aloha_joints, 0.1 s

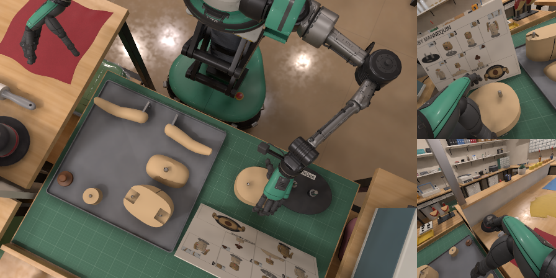R joints 131 85 -81 129 70 -84 114, 499 -297 360, 60 43 -67, 57 -82 -1, 96, tips 15 -12 123, 21 106 124, 4 106 125, -13 107 122, -28 104 102. L joints 85 83 -69 108 78 -59 42, 548 355 115, 0 -25 -97, -98 -18 4, 96, tips 15 32 111, 21 -125 112, 4 -125 113, -13 -126 109, -29 -119 91. Torso joints 180. Base. Camera 683 234 1187, -18 -8 -98, -42 91 0
[1.481, 1.451, -1.210, 1.883, 1.370, -1.022, 0.737, 1.00, 0.015, 0.032, 0.111, 0.021, -0.125, 0.112, 0.004, -0.125, 0.113, -0.013, -0.126, 0.109, -0.029, -0.119, 0.091, 2.293, 1.478, -1.417, 2.257, 1.224, -1.463, 1.993, 1.00, 0.015, -0.012, 0.123, 0.021, 0.106, 0.124, 0.004, 0.106, 0.125, -0.013, 0.107, 0.122, -0.028, 0.104, 0.102, 0.180, 0.000, 0.000, 0.000]

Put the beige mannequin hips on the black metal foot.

[1.456, 1.456, -1.223, 1.888, 1.354, -0.985, 0.747, 1.00, 0.015, 0.031, 0.111, 0.021, -0.125, 0.112, 0.004, -0.126, 0.113, -0.012, -0.125, 0.109, -0.030, -0.121, 0.088, 2.293, 1.478, -1.417, 2.257, 1.224, -1.463, 1.993, 1.00, 0.015, -0.012, 0.123, 0.021, 0.106, 0.124, 0.004, 0.106, 0.125, -0.013, 0.107, 0.122, -0.028, 0.104, 0.102, 0.180, 0.000, 0.000, 0.000]
